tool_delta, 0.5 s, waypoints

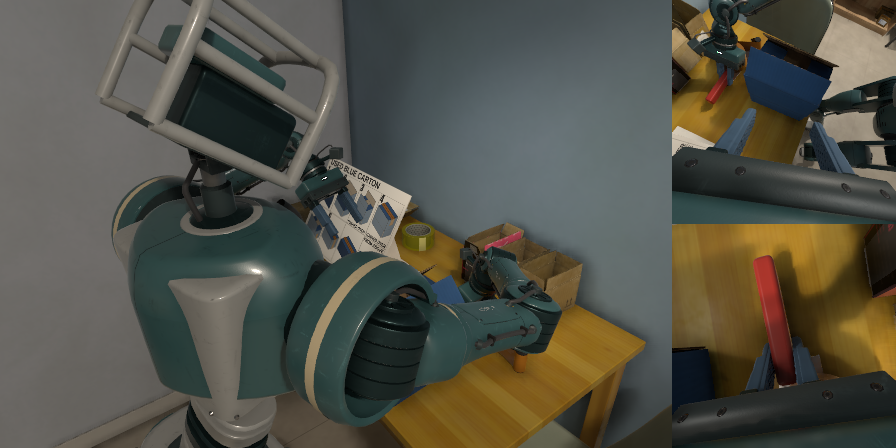R 262 734 885, -23 90 36, 84 0 55, 22. L -14 459 873, 48 73 -48, -70 0 -71, 69. Base. Camera 756, -3 46 88, 100 7 0

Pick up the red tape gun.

R568507315498529496478 L500500500 B500500500
